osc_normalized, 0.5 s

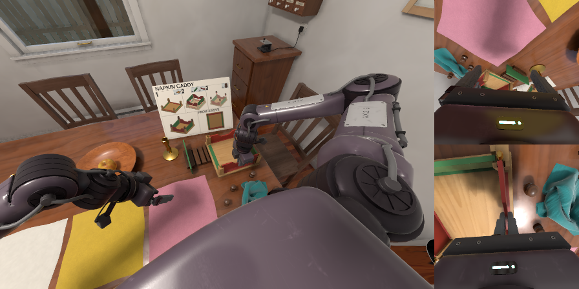R 363 -335 57, 0 0 -100, -97 23 0, 5. L 388 29 184, 17 -39 -91, 92 39 0, 110. Base. Head -33 52. Camera 117 -42 674, 51 -33 -79, -54 -84 0

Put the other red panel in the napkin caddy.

[0.000, -0.001, -0.073, 0.000, 0.000, 0.000, 1.00, 0.000, 0.000, 0.000, 0.000, 0.000, 0.000, -1.00, 0.000, 0.000, 0.000, 0.000, 0.000]
